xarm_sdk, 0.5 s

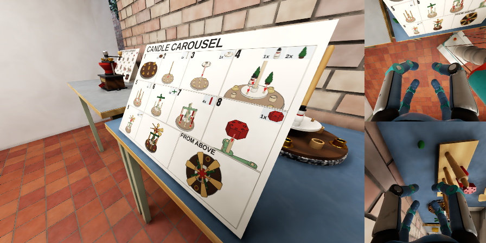R 357 -664 959, 25 22 -94, -9 97 21, 39, tips 0 -26 123, 26 0 123, 0 26 123, -26 0 123. L 327 251 1097, 17 0 -99, 0 -100 0, 40, tips 0 27 123, 27 0 123, 0 -27 123, -27 0 123. Base. Head 8 27. Camera 168 13 1003, 88 13 -46, 14 -99 0
right.set_servo_cartesian([356.6, -664.1, 958.8, 167.6, 15.3, -178.0])
right.set_gripper_position(261)
right.move_thumb(0.0, -26.1, 123.1)
right.move_index(26.1, 0.0, 123.0)
right.move_middle(0.0, 26.0, 123.2)
right.move_ring(-26.1, 0.0, 123.2)
left.set_servo_cartesian([326.8, 251.4, 1096.8, 180.0, -9.9, -0.1])
left.set_gripper_position(271)
left.move_thumb(0.0, 26.7, 123.1)
left.move_index(26.9, 0.0, 123.1)
left.move_middle(0.0, -26.9, 123.1)
left.move_ring(-26.9, 0.0, 123.1)
base.move(0.0, 0.0, 0.0)
head.move(8.2, 27.1)

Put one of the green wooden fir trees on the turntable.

right.set_servo_cartesian([333.1, -717.2, 872.3, 164.5, 15.1, -179.6])
right.set_gripper_position(259)
right.move_index(26.6, 0.0, 122.9)
right.move_middle(0.0, 26.1, 123.1)
right.move_ring(-25.8, 0.0, 123.1)
left.set_servo_cartesian([326.9, 251.4, 1096.7, 180.0, -9.8, -0.1])
left.set_gripper_position(269)
left.move_thumb(0.0, 26.6, 123.6)
left.move_index(27.0, 0.0, 123.6)
left.move_middle(0.0, -27.0, 123.6)
left.move_ring(-27.0, 0.0, 123.6)
